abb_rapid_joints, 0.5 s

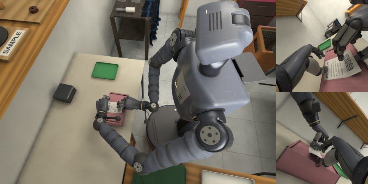R joints 17 22 -82 104 -66 -96 96, 437 -73 97, 74 -20 -64, 61 -18 77, 25, tips 15 25 125, 24 64 125, 6 64 125, -10 40 66, -21 39 59. L joints 52 13 -73 65 113 -44 -74, 523 -112 96, -1 -42 -91, 3 91 -42, 36, tips 14 -22 124, 24 -72 125, 7 -73 125, -10 -40 66, -21 -39 60. Torso joints 764. Base. Camera 323 280 1031, -1 -43 -90, -99 12 -4
T_ROB_R: MoveAbsJ [17.3,22.0,-81.8,104.3,-66.3,-95.6,95.5], vmax, fine, tool0;
T_ROB_R: g_MoveTo 24.7;
T_ROB_R: Set_thumb [15.3,24.6,124.8];
T_ROB_R: Set_index [23.6,64.2,125.4];
T_ROB_R: Set_middle [6.2,64.4,124.9];
T_ROB_R: Set_ring [-9.7,40.1,65.8];
T_ROB_R: Set_little [-21.0,39.3,59.4];
T_ROB_L: MoveAbsJ [52.5,13.3,-72.9,64.8,113.3,-44.3,-73.5], vmax, fine, tool0;
T_ROB_L: g_MoveTo 35.7;
T_ROB_L: Set_thumb [14.1,-21.5,124.4];
T_ROB_L: Set_index [24.0,-71.8,125.5];
T_ROB_L: Set_middle [6.6,-72.6,125.3];
T_ROB_L: Set_ring [-9.6,-40.4,66.0];
T_ROB_L: Set_little [-21.3,-39.1,59.7];
Set_torso [763.8];
Set_base [0.0,0.0,0.0];

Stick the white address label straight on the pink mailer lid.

T_ROB_R: MoveAbsJ [15.9,26.9,-86.7,109.8,-67.4,-92.4,96.3], vmax, fine, tool0;
T_ROB_R: g_MoveTo 20.7;
T_ROB_R: Set_thumb [15.2,28.2,124.1];
T_ROB_R: Set_index [23.5,64.2,125.3];
T_ROB_R: Set_middle [6.1,64.5,124.9];
T_ROB_R: Set_ring [-9.8,40.1,65.2];
T_ROB_R: Set_little [-20.8,39.4,59.5];
T_ROB_L: MoveAbsJ [52.0,13.0,-72.6,63.6,113.6,-44.7,-75.0], vmax, fine, tool0;
T_ROB_L: g_MoveTo 48.5;
T_ROB_L: Set_thumb [11.0,-8.5,124.5];
T_ROB_L: Set_index [23.7,-72.5,125.6];
T_ROB_L: Set_middle [6.6,-72.9,125.4];
T_ROB_L: Set_ring [-10.0,-40.5,65.7];
T_ROB_L: Set_little [-20.9,-39.1,59.5];
